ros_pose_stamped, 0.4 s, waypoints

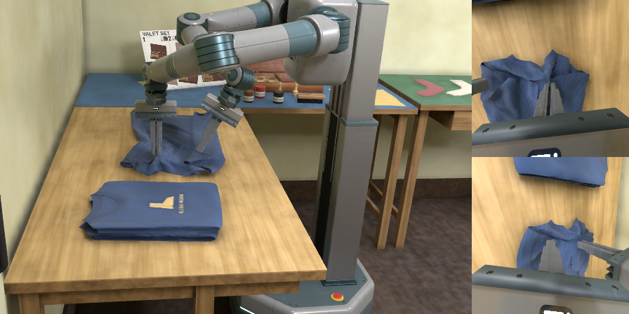R 458 216 81, 45 -2 -89, 85 -28 44, 0. L 597 167 52, 0 0 -100, 100 -5 0, 4. Base. Camera 638 1857 710, -17 -91 -37, -99 16 5
right_pose: {position: {x: 0.4577, y: 0.2160, z: 0.0807}, orientation: {x: 0.781, y: 0.580, z: 0.178, w: 0.147}}
right_gripper: {position: 0.0000}
left_pose: {position: {x: 0.5971, y: 0.1671, z: 0.0518}, orientation: {x: -0.724, y: -0.690, z: 0.000, w: 0.001}}
left_gripper: {position: 0.0041}
base: {forward: 0.0000, left: 0.0000, turn_left: 0.000}

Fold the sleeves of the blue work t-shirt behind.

right_pose: {position: {x: 0.4877, y: 0.2218, z: 0.0460}, orientation: {x: 0.697, y: 0.668, z: 0.183, w: 0.184}}
left_pose: {position: {x: 0.5976, y: 0.1672, z: 0.0452}, orientation: {x: -0.724, y: -0.689, z: 0.000, w: 0.001}}
left_gripper: {position: 0.0000}
base: {forward: 0.0002, left: 0.0001, turn_left: 0.000}
